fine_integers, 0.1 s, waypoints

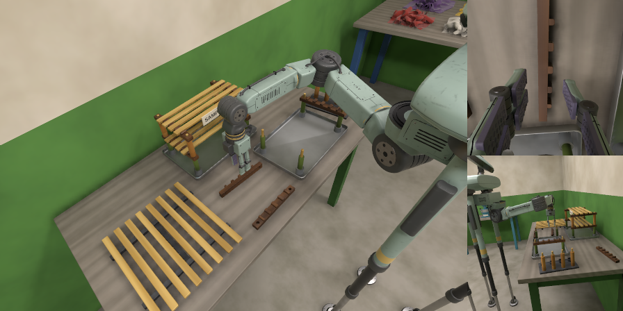R 609 269 855, 0 0 -100, 100 6 0, 42. Base. Camera 99 607 1552, 58 -36 -73, -61 -78 -10
60861,26941,85473,21570,22805,-47,4216,0,0,0

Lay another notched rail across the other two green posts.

60879,27084,80188,21668,22758,-67,4216,-8,-5,-1
